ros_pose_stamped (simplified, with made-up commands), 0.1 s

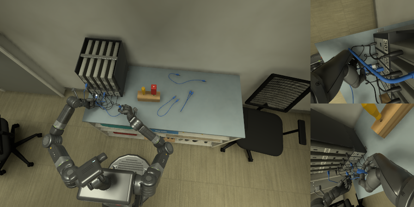R 549 59 161, 24 96 -12, 74 -26 -62, 1, tips 16 35 106, 19 56 108, 6 45 63, -10 43 56, -22 42 51. L 618 267 83, 46 -76 -46, 7 -48 88, 0, tips 17 -38 106, 20 -52 108, 6 -44 63, -10 -42 56, -22 -41 51. Base. Camera 154 -247 1354, 35 3 -93, 10 -100 1
right_pose: {position: {x: 0.5490, y: 0.0595, z: 0.1609}, orientation: {x: -0.708, y: -0.238, z: -0.360, w: 0.559}}
right_gripper: {position: 0.0008}
right_thumb: {thumb_x: 0.0155, thumb_y: 0.0347, thumb_z: 0.1058}
right_index: {index_x: 0.0191, index_y: 0.0563, index_z: 0.1081}
right_middle: {middle_x: 0.0060, middle_y: 0.0447, middle_z: 0.0630}
right_ring: {ring_x: -0.0103, ring_y: 0.0430, ring_z: 0.0558}
right_little: {little_x: -0.0221, little_y: 0.0417, little_z: 0.0506}
left_pose: {position: {x: 0.6181, y: 0.2668, z: 0.0829}, orientation: {x: 0.839, y: 0.152, z: 0.185, w: 0.488}}
left_gripper: {position: 0.0000}
left_thumb: {thumb_x: 0.0171, thumb_y: -0.0377, thumb_z: 0.1062}
left_index: {index_x: 0.0199, index_y: -0.0521, index_z: 0.1080}
left_middle: {middle_x: 0.0065, middle_y: -0.0444, middle_z: 0.0628}
left_ring: {ring_x: -0.0098, ring_y: -0.0421, ring_z: 0.0560}
left_little: {little_x: -0.0220, little_y: -0.0412, little_z: 0.0513}
base: {forward: 0.0000, left: 0.0000, turn_left: 0.000}

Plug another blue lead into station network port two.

right_pose: {position: {x: 0.5490, y: 0.0592, z: 0.1609}, orientation: {x: -0.708, y: -0.238, z: -0.360, w: 0.559}}
right_gripper: {position: 0.0000}
right_thumb: {thumb_x: 0.0160, thumb_y: 0.0388, thumb_z: 0.1038}
right_index: {index_x: 0.0195, index_y: 0.0494, index_z: 0.1042}
right_middle: {middle_x: 0.0060, middle_y: 0.0443, middle_z: 0.0634}
right_ring: {ring_x: -0.0107, ring_y: 0.0425, ring_z: 0.0556}
right_little: {little_x: -0.0216, little_y: 0.0414, little_z: 0.0509}
left_pose: {position: {x: 0.6363, y: 0.2671, z: 0.0550}, orientation: {x: 0.838, y: 0.157, z: 0.185, w: 0.489}}
left_gripper: {position: 0.0005}
left_thumb: {thumb_x: 0.0187, thumb_y: -0.0496, thumb_z: 0.0992}
left_index: {index_x: 0.0211, index_y: -0.0405, index_z: 0.1008}
left_middle: {middle_x: 0.0065, middle_y: -0.0445, middle_z: 0.0628}
left_ring: {ring_x: -0.0099, ring_y: -0.0423, ring_z: 0.0556}
left_little: {little_x: -0.0213, little_y: -0.0405, little_z: 0.0520}
base: {forward: 0.0001, left: -0.0002, turn_left: 0.000}
